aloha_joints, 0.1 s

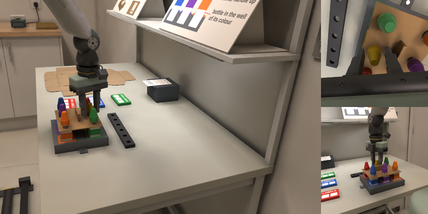R joints -26 23 -5 124 4 33 85, 419 157 88, 0 0 -100, -92 -40 0, 37. Torso joints 526. Base. Camera 292 -695 465, 37 84 -39, 92 -38 5
[-0.461, 0.397, -0.081, 2.166, 0.067, 0.581, 1.488, 0.34, 0.526, 0.000, 0.000, 0.000]

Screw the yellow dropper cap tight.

[-0.360, 0.397, 0.035, 2.165, -0.018, 0.582, 1.077, 0.34, 0.526, 0.000, 0.000, 0.000]
